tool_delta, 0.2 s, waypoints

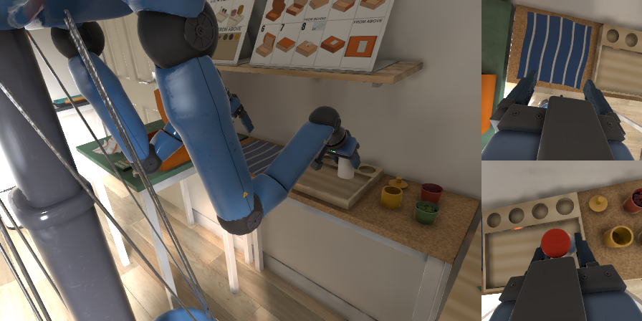R 292 424 810, 45 77 45, 71 -1 -70, 49. L -34 356 1025, 35 86 36, 70 1 -71, 94. Base. Camera 526, -4 44 90, 100 8 0

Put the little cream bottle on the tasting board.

R519454517500500500491 L500500500 B500500500
